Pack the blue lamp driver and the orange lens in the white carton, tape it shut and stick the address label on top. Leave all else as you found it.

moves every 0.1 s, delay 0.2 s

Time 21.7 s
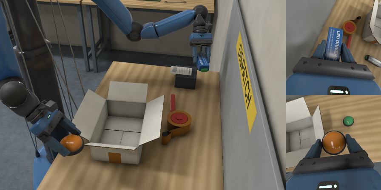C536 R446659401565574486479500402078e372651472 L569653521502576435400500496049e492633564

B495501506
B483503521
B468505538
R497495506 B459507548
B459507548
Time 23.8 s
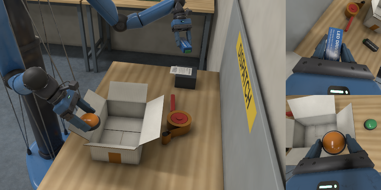C536 R455659429567575497496500400078e370651487 L554653565513575436402500480049e471635597

L474502450499503501500
L474503450499503501500
L474502451499503501500
L473500453499504500500
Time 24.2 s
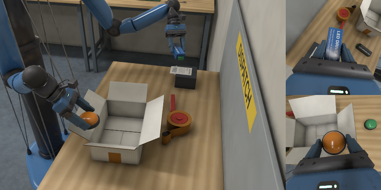C536 R455658430567574497496499400078e370651487 L543654547509574434401498484049e463639589

L473500453499504500500
L473500453499503501500
L474500452499503501500
L474499451499504500500
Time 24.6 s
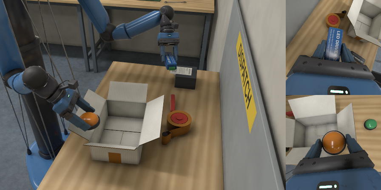C536 R455658430567574497496499400078e370651487 L532655525505574433401497489049e457643582

L473499452500504500500
L473500453500504500500
L473500453500504500500
L474502453500503500500
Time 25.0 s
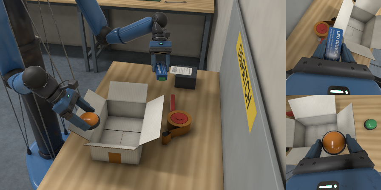C536 R455659430567574497496500400078e370651487 L520655504501574432400497495049e452643575

L474504452500503500500
L474508453500504500500
L475512454500504499500
L476516455501504499500
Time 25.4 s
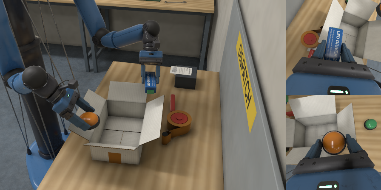C536 R455658430567574497496499400078e370651487 L508657482497574433400496500049e450642566

L476518456501504499500
L476520457500504499500
L477522458500504499500
L479523460500504499500
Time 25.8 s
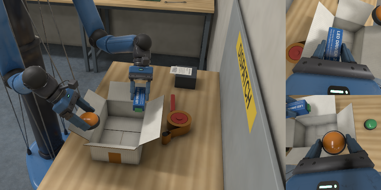C536 R455658430567574497496500400078e370651487 L497664462494575434400497506049e448640557

L481525465500504498500
L486529475
L492532485
L497533493500500500500
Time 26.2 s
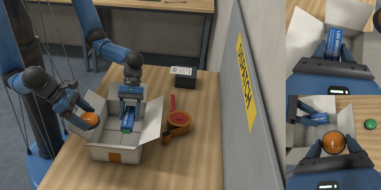C536 R455658430567574497496500400078e370651487 L487675444491575435401499513049e447635548

L500533499
L501530501
L501526501
L501522501
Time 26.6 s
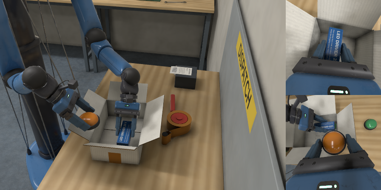C536 R455658430567574497496500400078e370651487 L484690439491576435401499513049e447633544

L501519501
L500514501
L500508501
L500503500
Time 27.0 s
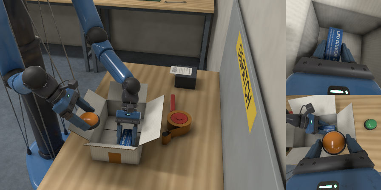C536 R455658430567574497496500400078e370651487 L484700439491576435401499513049e449630541

hold
hold
L500500501501500500513
hold
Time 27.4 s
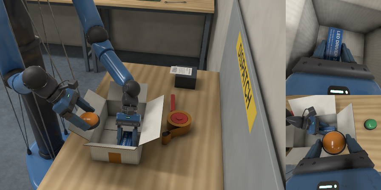C536 R455658430567574497496500400078e370651487 L484703439491575435401500513049e450629540

hold
hold
hold
L499500500
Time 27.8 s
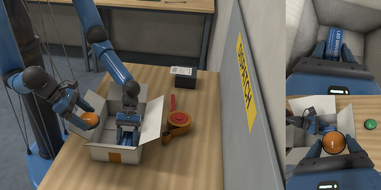C536 R455658430567574497496500400078e370651487 L485703439491576436401500513061e450629540

hold
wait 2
L500495500
L500488501
L499480502
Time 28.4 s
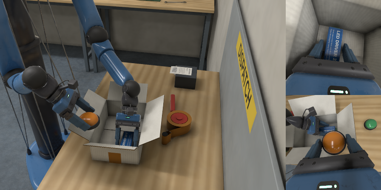C536 R455658430567574497496500400078e370651487 L484703439491576436401500513062e450629540

L499473502
L499468502499501500500
L500466504499502498500
L501466508499507494500
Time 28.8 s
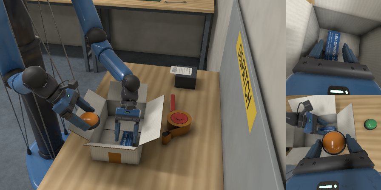C536 R455658430567574497496500400078e370651487 L484695440491576436401500513062e447632543

R500500501500499500500 L501466512498513489500
R504502507499494502500 L502467517497521483500
R508505514499487503500 L502467520497526477500
R515509525498478505500 L503468522497529475500
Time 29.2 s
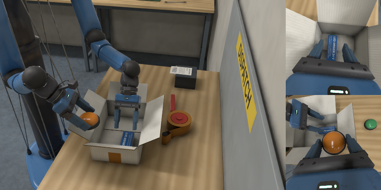C536 R455659430567574498497500400078e370651487 L484679443491575435403509524062e445636548

R521512533498469506500 L503470524497530474500
R524514538499463506500 L504471526497530473500
R524515540499461504500 L505474528497530473500
R524515541500461502500 L505478530498530474500
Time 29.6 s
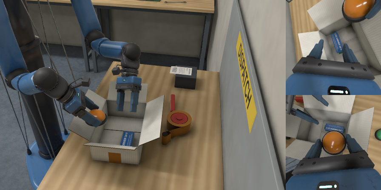C536 R461663440559579516529498404078e376649483 L486665453492575435431543558062e444640554

R524514542502461500500 L505482533498530473500
R524513541503462497500 L505487535498530473500
R523514539504464495500 L505493537500530473500
R521518534505470496500 L506498539500530473500
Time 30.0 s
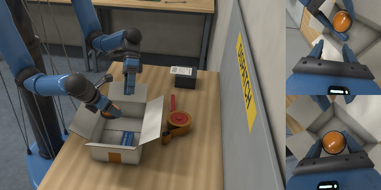C536 R472670458537581546578500438078e390644477 L488655466494576435485564576062e444643560

R517521527505477498500 L506501539500530473500
R510526518504486500500 L506504539501529473500
R505530510502493501500 L506507539502529473500
R502531504 L505509538503530473500
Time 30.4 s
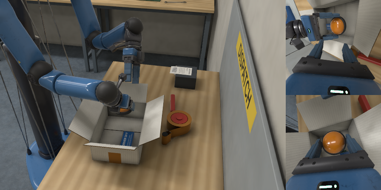C536 R482678473514576564598498480078e404637475 L490653484497577436545558568062e441646569

R500529501 L505510538503530474500
R499526499 L505512536503528475500
R500523499 L505512533504526477500
R500521500 L504509525504520483500
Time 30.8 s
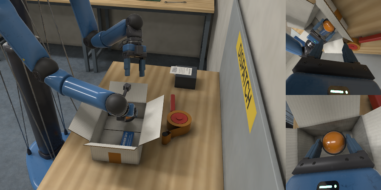C536 R483691476509574566599500486078e408634474 L493657501501580439588528538062e436649577

R500519500500500500500 L503506516503513489500
R500513499 L501503508501507494500
R500508499 L500501502
R500504500
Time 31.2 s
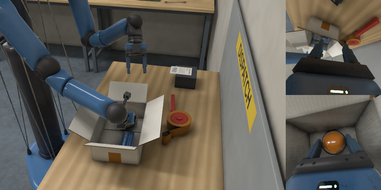C536 R483701476509574566599500486078e411631473 L495661512504582442600501509062e432651582

hold
hold
R499500500500500500514
hold
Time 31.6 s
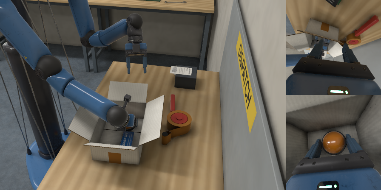C536 R483703476510574566599499486078e412630472 L495661513504582442600500507062e431651583

hold
hold
R500499500
hold
hold
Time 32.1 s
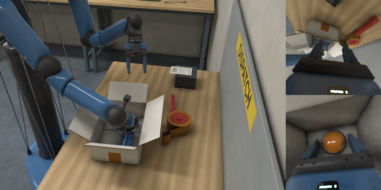C536 R483703476510574566599500486092e412630472 L495661513504582442600500507062e431651583

hold
R500495500
R500488500
R500479500
R499472500
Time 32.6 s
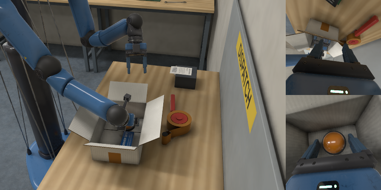C536 R483702476510574566599499486092e412630472 L495662513504582442600500507062e431651583

R499467499500499499500
R499465497499498498500
R498464491495495493500
R497464486491491487500
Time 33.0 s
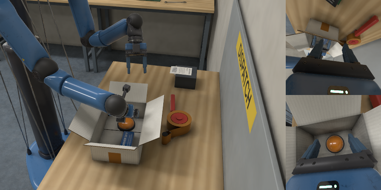C536 R483689475510575566599498487092e408634474 L495661513504582442600500507062e432651583

R497463481487488480500
R497463476482485475500
R496464471478483473500
R495465468476481474500
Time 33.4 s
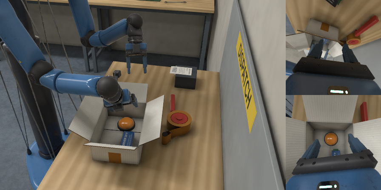C536 R482673468520581555596474504092e403637475 L495662513504582442600500507062e432651583

R493469462474479478500
R491476456472478482500
R488486452472476488500
R486495449472474494500
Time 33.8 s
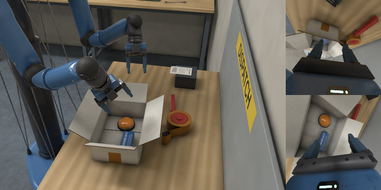C536 R479658453538587531574451546092e397640475 L495661513504582442600500507062e431651583

R485503448474473500500
R484510448477473505500
R484515451480474508500
R485516457484477509500
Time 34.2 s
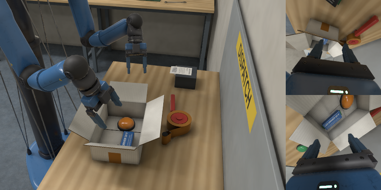C536 R473657430537593509544474586092e396639471 L495661513504582442600500507062e431651583

R489513468488483507500
R493509479492489504500
R496505490496494502500
hold
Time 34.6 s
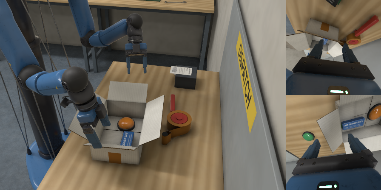C536 R467663413525597498516498599092e398636465 L495662512504582442600500507062e431651583

hold
hold
hold
R500505501 L501506499500500500460
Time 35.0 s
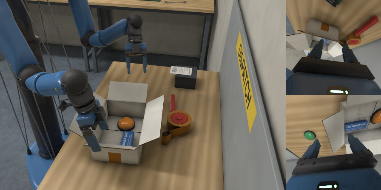C536 R466664412524597497513500599092e398636464 L495661513504582442600500507062e431651583

R500510501 L501513498500500500460
R500516502 L500521498500500500460
R500521503500501500500 L500526498500500500460
R500521503 L500527497500500500460
